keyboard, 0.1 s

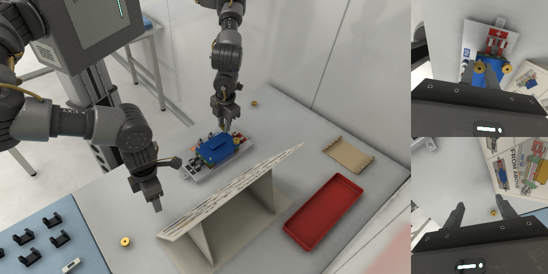R -169 675 393, 0 100 0, 47 0 -88, 71. L 53 699 704, 0 100 0, 61 0 -79, 24. Base. Camera 797, -2 73 68, 100 2 0

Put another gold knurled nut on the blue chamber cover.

L> f2 x24
